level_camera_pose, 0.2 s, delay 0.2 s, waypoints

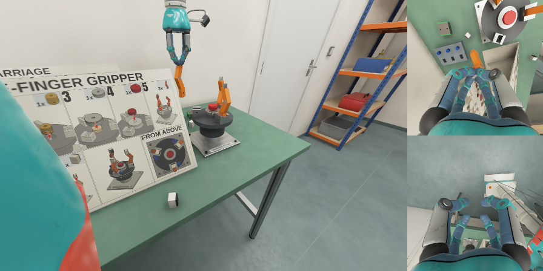R 457 -4 -84, 0 100 0, -100 0 4, 33, tips 0 -23 123, 23 0 123, 0 23 123, -23 0 123. L -81 40 517, -2 100 1, 87 2 -50, 6, tips 0 8 124, 8 0 123, 0 -11 124, -8 0 124. Base. Head 44 33. Camera 318, 0 55 84, 100 0 0
R614499229500600500400500504033t500500500i500500500m500500500r500500500 L480510379498600501587502450006t500500500i500500500m500500500r500500500 B500500500 E500500

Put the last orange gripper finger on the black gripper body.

Rt500501500m500499500r501500500 L486508372498600501556502417000t500489494i486500492m500517490r517500490 B500500499
